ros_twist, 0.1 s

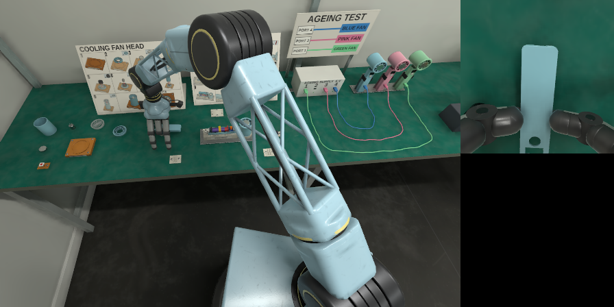R 585 616 40, 1 2 -100, -98 -19 -2, 24, tips 0 -26 158, 30 100 174, 0 22 160, -30 101 173. Camera 10 216 796, 54 10 -83, 18 -98 0

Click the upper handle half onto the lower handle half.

twist: {linear: {x: -0.008, y: -0.006, z: 0.063}, angular: {x: 0.23, y: -0.17, z: -0.58}}
gripper: {position: 0.009}
thumb: {thumb_x: 0.000, thumb_y: 0.000, thumb_z: 0.000}
index: {index_x: 0.000, index_y: 0.000, index_z: 0.000}
middle: {middle_x: 0.000, middle_y: 0.000, middle_z: 0.000}
ring: {ring_x: 0.000, ring_y: 0.000, ring_z: 0.000}
